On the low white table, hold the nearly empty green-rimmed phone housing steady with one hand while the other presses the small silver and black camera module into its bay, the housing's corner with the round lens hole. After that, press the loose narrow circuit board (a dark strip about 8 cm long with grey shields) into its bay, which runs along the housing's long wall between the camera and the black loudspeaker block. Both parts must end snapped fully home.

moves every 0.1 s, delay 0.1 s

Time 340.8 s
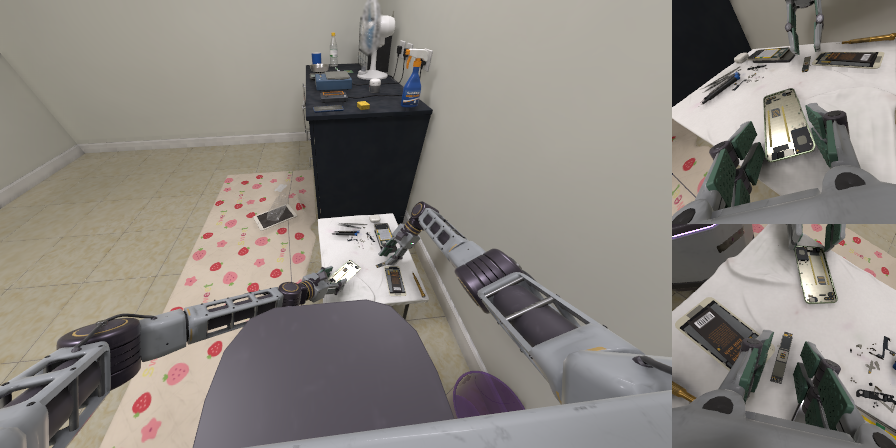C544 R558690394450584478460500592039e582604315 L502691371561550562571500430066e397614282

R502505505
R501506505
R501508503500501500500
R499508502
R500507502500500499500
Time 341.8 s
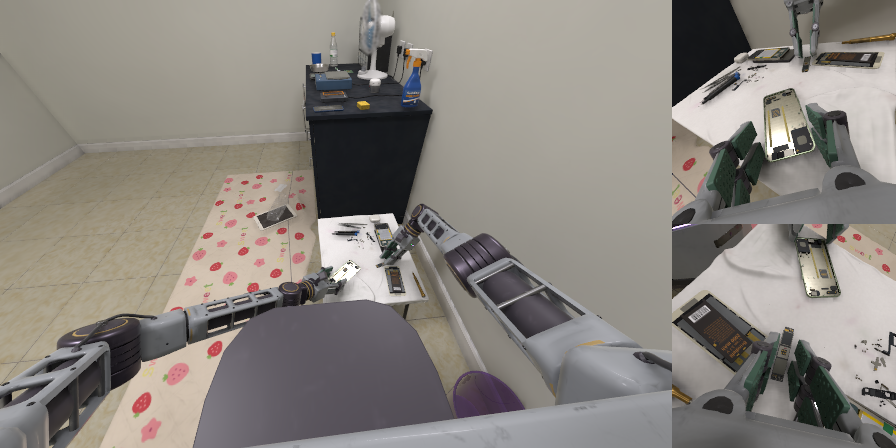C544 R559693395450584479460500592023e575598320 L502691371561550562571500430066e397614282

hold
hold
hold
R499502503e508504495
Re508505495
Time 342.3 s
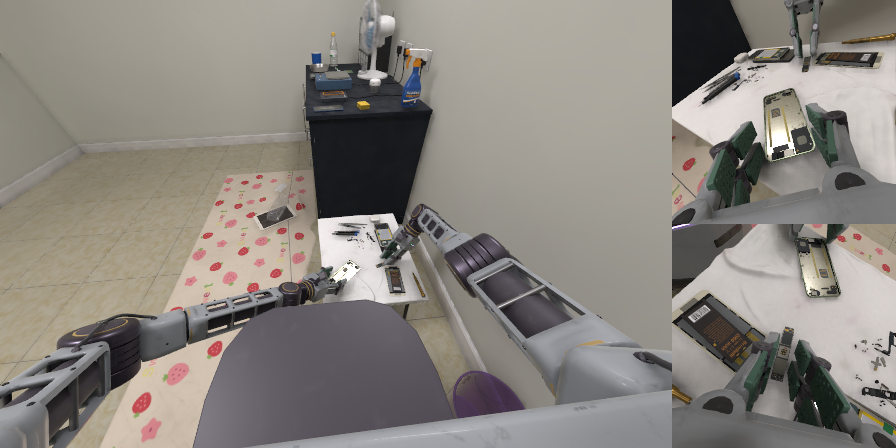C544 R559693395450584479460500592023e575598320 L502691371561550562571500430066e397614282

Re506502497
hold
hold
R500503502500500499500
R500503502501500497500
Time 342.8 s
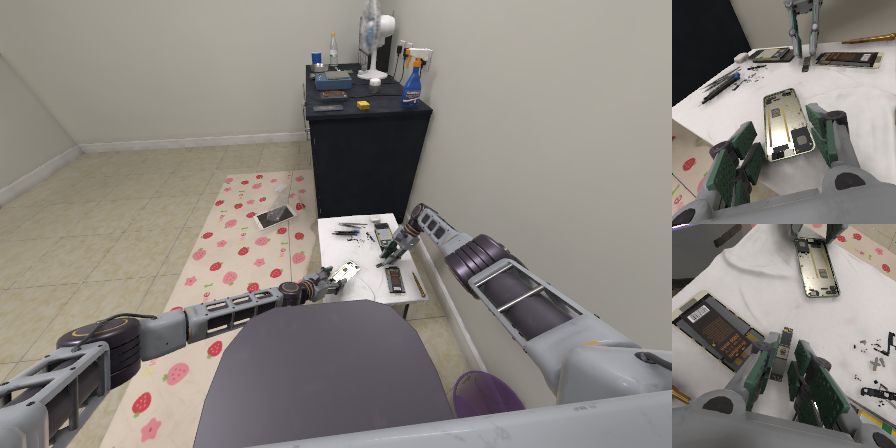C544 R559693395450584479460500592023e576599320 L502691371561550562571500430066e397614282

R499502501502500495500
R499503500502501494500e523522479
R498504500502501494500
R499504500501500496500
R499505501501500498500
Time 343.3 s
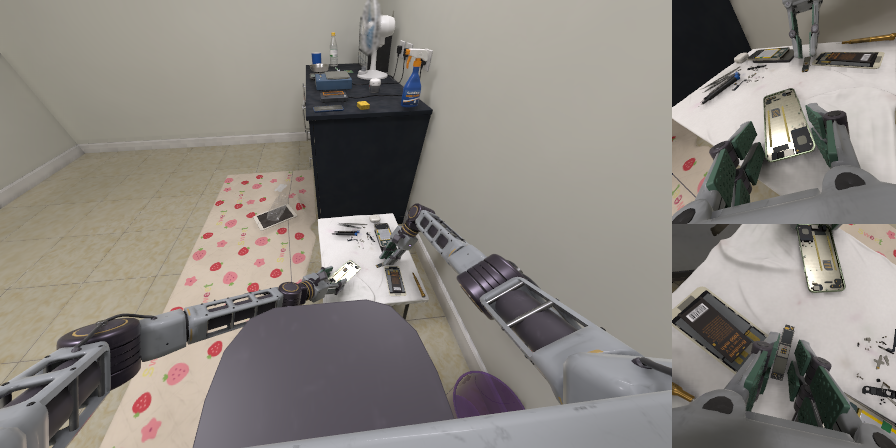C544 R558694395458589482461500592023e584607313 L502691371561550562571500430066e397614282

R499505501
R499505501
R500502501 L499502500
hold
hold
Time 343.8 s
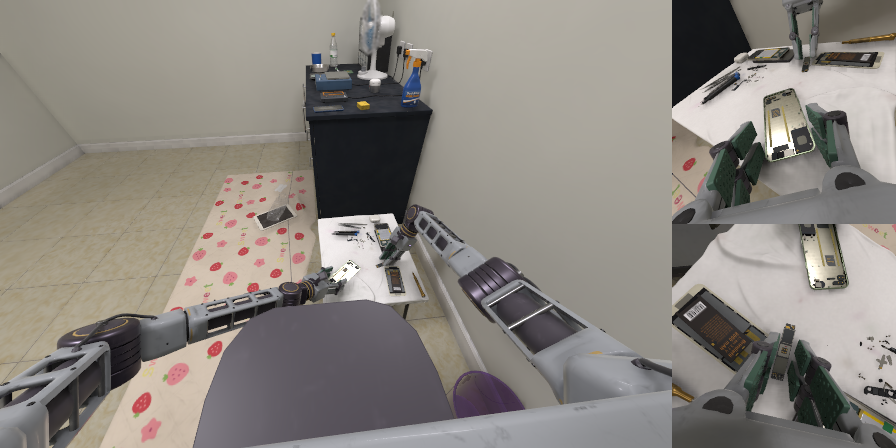C544 R558694395460590483461500592023e584608312 L502691371561550562571500430066e397614282

L500502501
hold
hold
R499502501500500500489
hold
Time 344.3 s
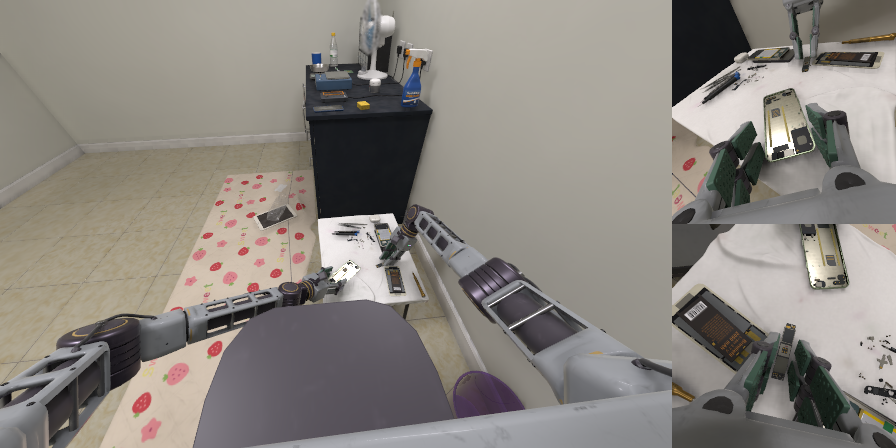C544 R558694395460590483461500592023e584608312 L502691371561550562571500430066e397614282

R499503501
hold
hold
R499503501499500500496
R499502501
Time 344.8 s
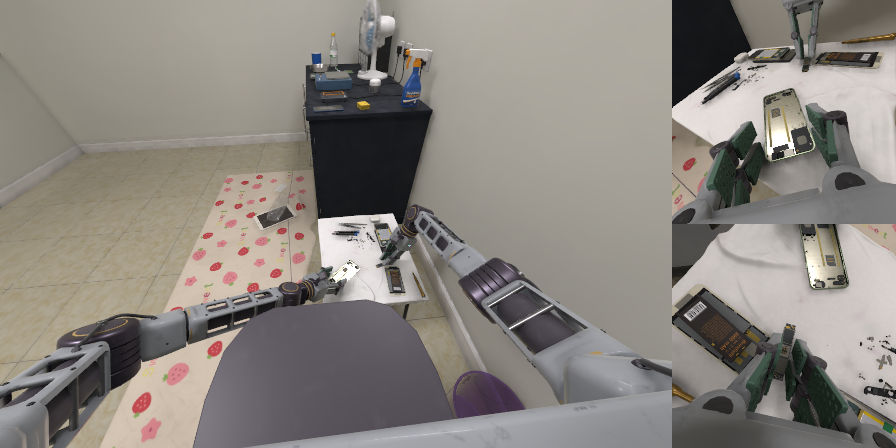C544 R558694395460590483461500592016e584608312 L502691371561550562571500430066e397614282

R499499501
R500495501
R500490502
R500488501
R500492501
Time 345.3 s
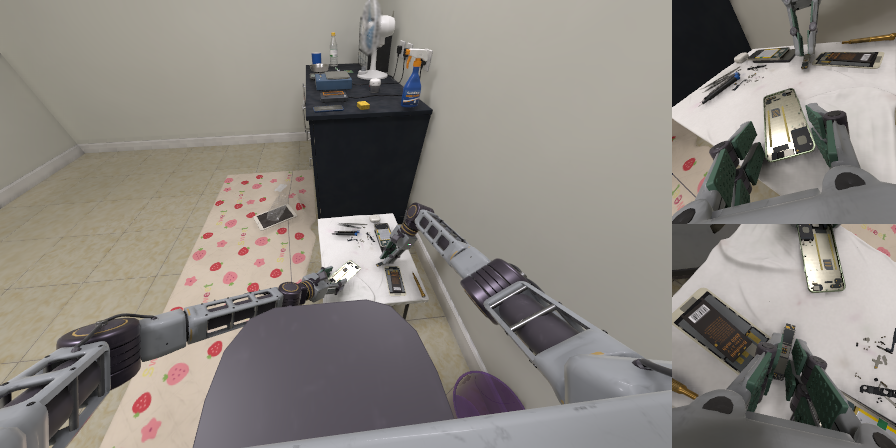C544 R558692395460590483461500592016e586608311 L502691371561550562571500430066e397614282

R500498501
R499500501
R499501501
hold
hold
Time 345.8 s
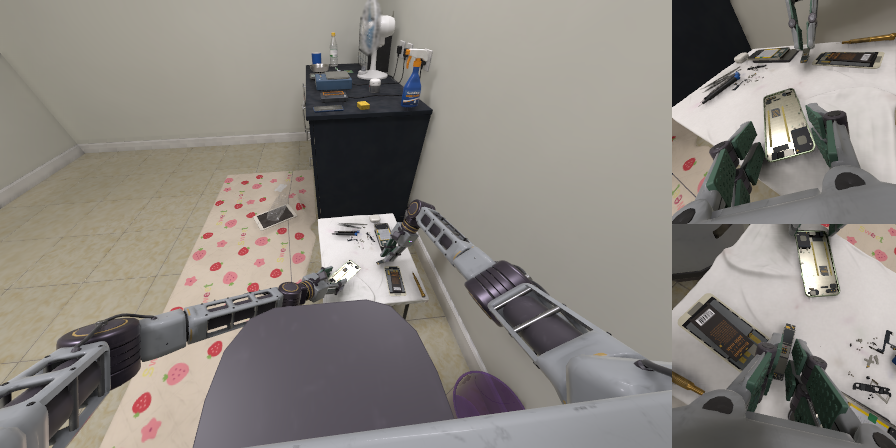C544 R558689395459590482461500592016e587609311 L502691371561550562571500430066e397614282

R494497499500496500500
R486492497500492500500
R471491492500489500500
R457493488500488500500
R450498486500488500500
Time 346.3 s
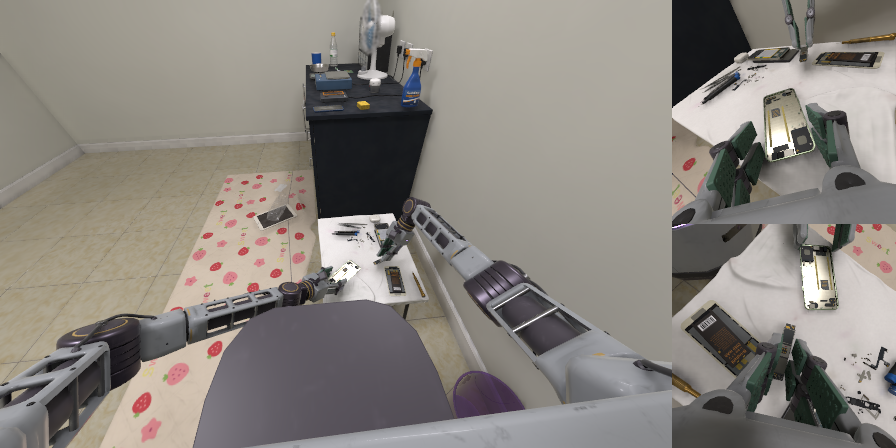C544 R552686393461590479452500588016e586609310 L502691371561550562571500430066e397614282

R450502485500489500500
R450507485500489500500
R453510487500489500500
R464512491500490500500
R477512495500492500500
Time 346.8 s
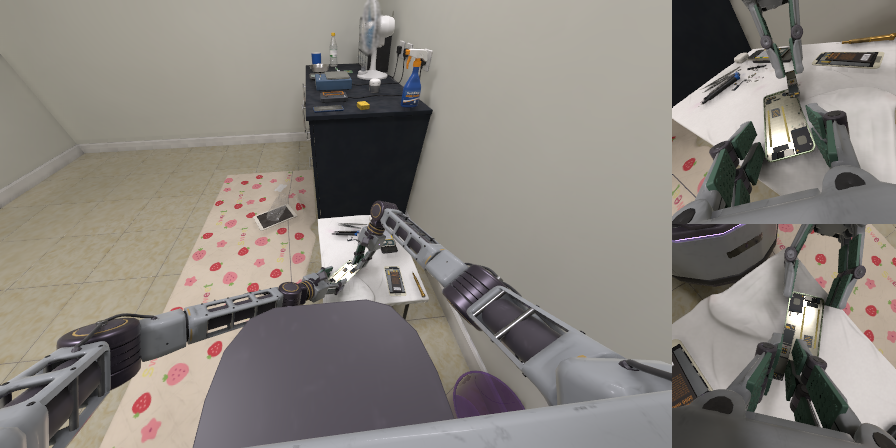C544 R525686384467590471434500575016e575612311 L502691371561550562571500430066e398614282

R489510498
R496508500500499500500
R499506501
hold
hold
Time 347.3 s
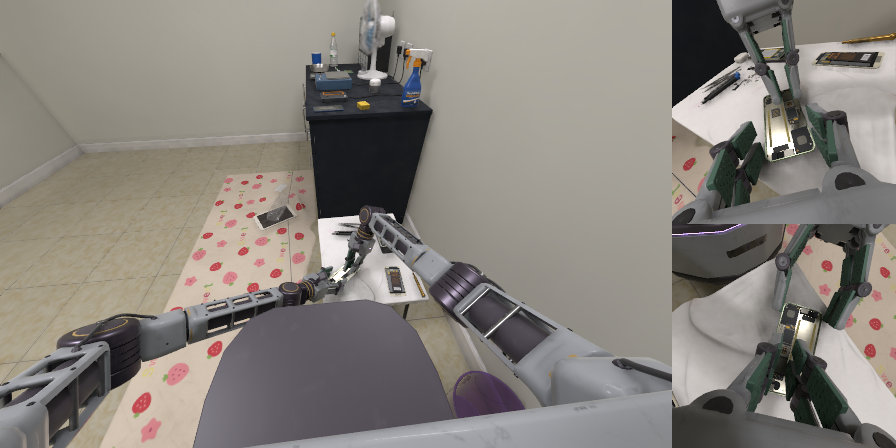C544 R519690382469590469428500570016e569612312 L502691371561550562571500430066e398614282

hold
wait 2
R500504502
R501505502
R501506502500499500500
R500506502
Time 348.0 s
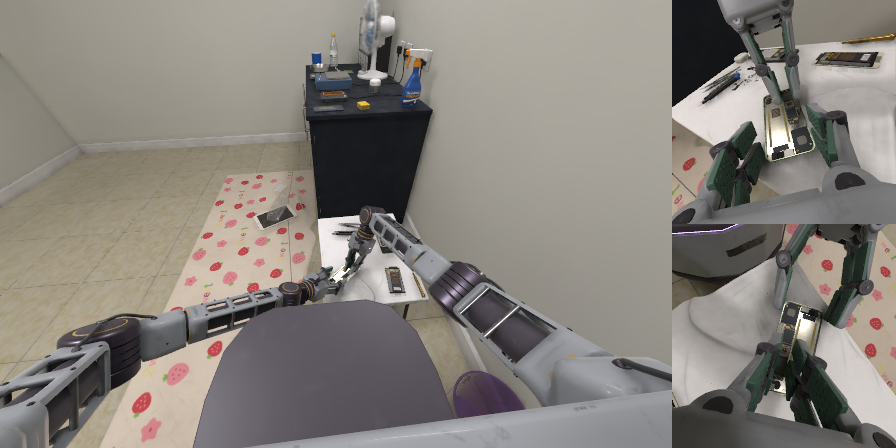C544 R520691382469590469429500570016e569612312 L502691371561550562571500430066e398614282

R499506502
R500506502
hold
R499503502
hold
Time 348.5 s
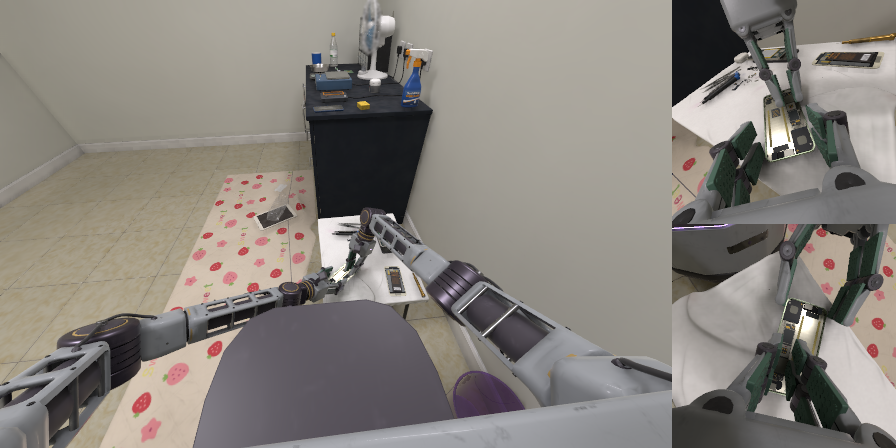C544 R520693382469590469428500569016e568611312 L502691371561550562571500430066e398614282

R499503501500500500510
R499503501500500500508
hold
R499502502
hold
R499500502
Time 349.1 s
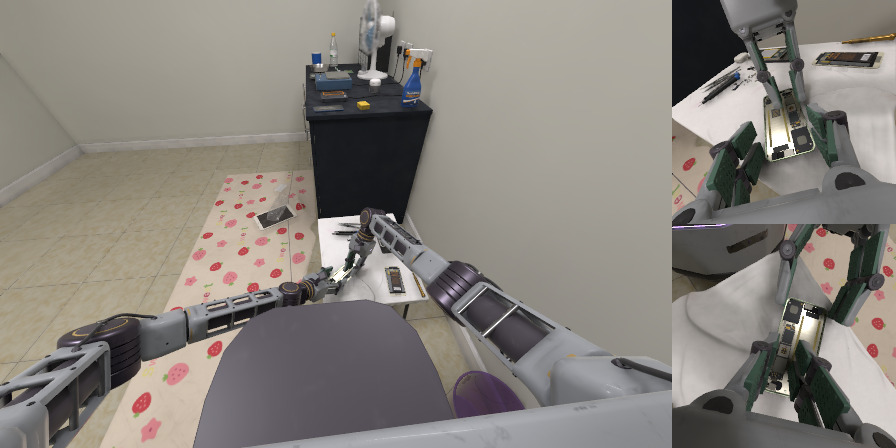C544 R520693382469590469428500569024e568611312 L502691371561550562571500430066e398614282

R499498501
R499499501
R499501501500501500476
R496502499500505500500
R493502497499509500500e520511489
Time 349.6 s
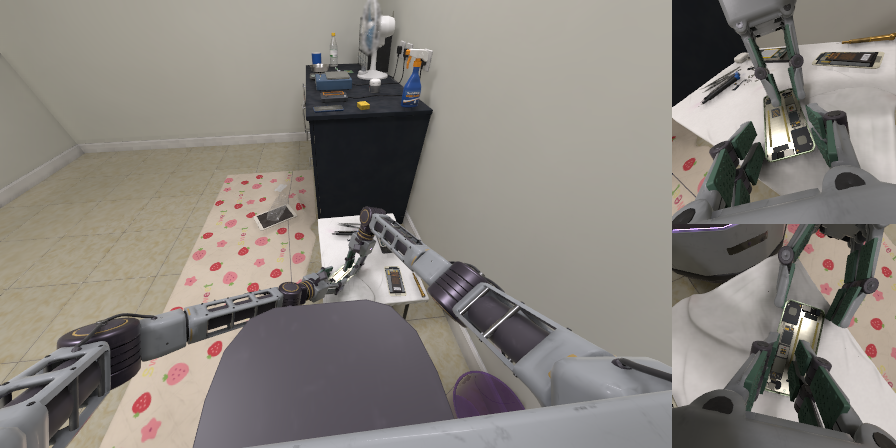C544 R520692382469590469428499570024e569612312 L502691371561550562571500430066e398614282

R490503495499511500500
R489503493500512500500
R491503494500511500500
R493503496500509500500
hold
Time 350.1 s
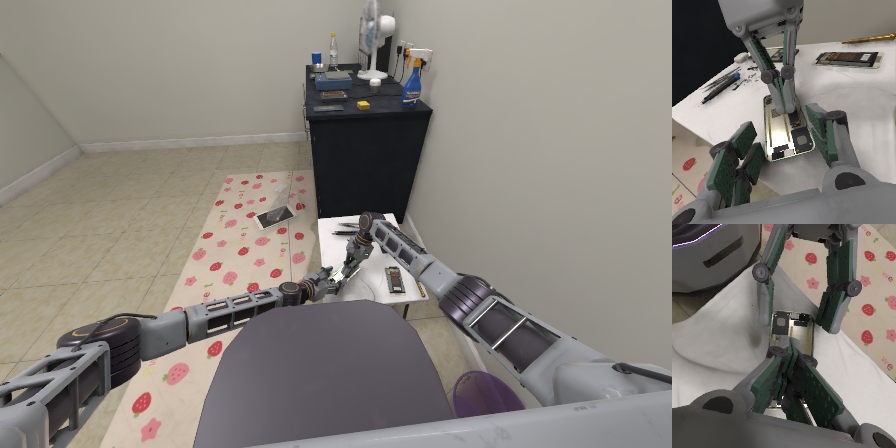C544 R515692379464590475443500582000e575617306 L502691371561550562571500430066e398614282

R498503500
R499502501499500500500
hold
hold
hold
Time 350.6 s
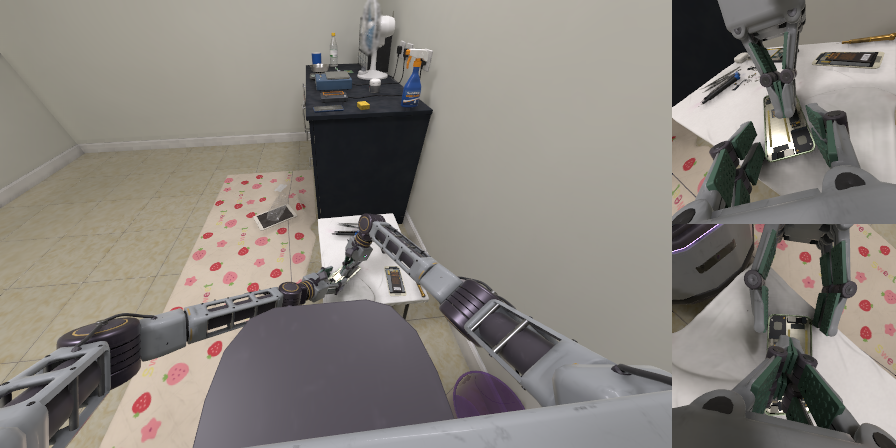C544 R514692378463590477447500585000e575618305 L502691371561550562571500430066e398614282

hold
R499504501
R499505501
R499506500500501500500
R499505501
R500505501
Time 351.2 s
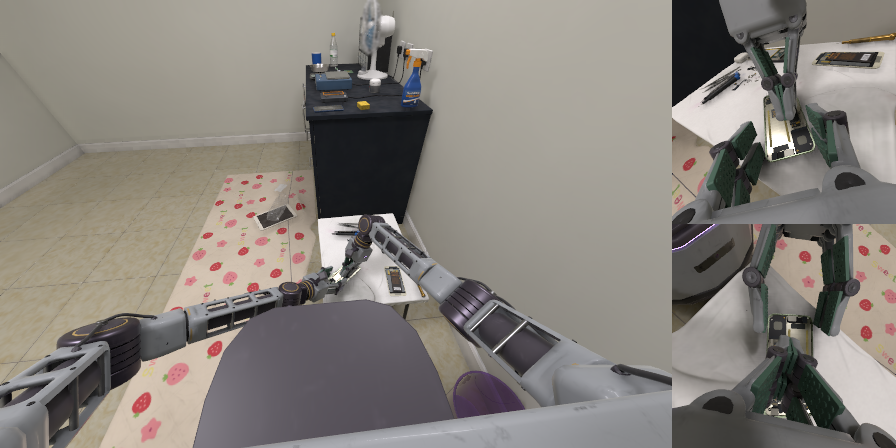C544 R514694378463590477447500585000e575619305 L502691371561550562571500430066e398614282

R500505501
R500507501
R500508501
R500509501
R500510501
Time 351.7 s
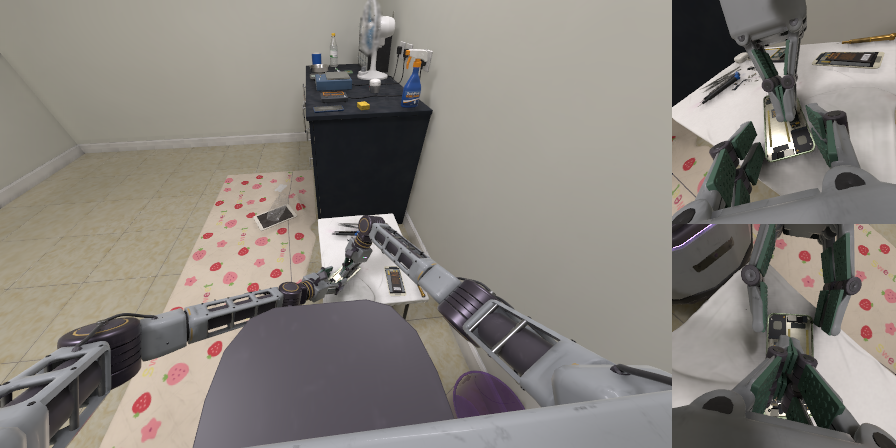C544 R514694378463590477447500585000e574619305 L502691371561550562571500430066e398614282

R500502501 L499503500
hold
hold
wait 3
R499503500
R499504500
